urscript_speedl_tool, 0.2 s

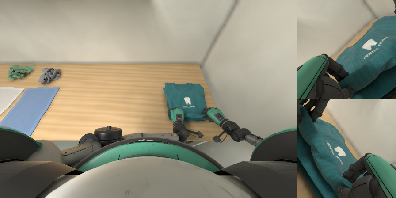R 380 627 274, 1 90 43, -44 -39 81, 5, tips 19 35 124, 21 56 126, 4 54 125, -13 50 122, -28 51 110. L 188 628 280, 0 90 44, -13 44 -89, 5, tips 14 -37 124, 21 -57 126, 4 -57 125, -13 -52 122, -28 -53 109. Base. Head 0 57. Camera 1500, 0 84 54, 100 0 0

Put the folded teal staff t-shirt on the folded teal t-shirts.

speedl(in_tool([0.001, -0.003, -0.004, 0.04, 0.02, 0.00]), a=5) # right
rq_move(150) # right
set_thumb([-0.005, -0.164, 0.015]) # right
set_index([-0.001, 0.137, 0.011]) # right
set_middle([0.000, 0.123, 0.006]) # right
set_ring([0.003, 0.152, 0.005]) # right
set_little([-0.002, 0.129, 0.006]) # right
speedl(in_tool([0.002, 0.000, 0.002, -0.08, 0.01, 0.00]), a=5) # left
rq_move(148) # left
set_thumb([-0.005, 0.174, 0.024]) # left
set_index([0.000, -0.122, 0.015]) # left
set_middle([0.000, -0.132, 0.010]) # left
set_ring([-0.005, -0.123, 0.001]) # left
set_little([-0.001, -0.134, 0.001]) # left
set_base([0.000, 0.000, 0.00])
set_head([0.00, 0.00])
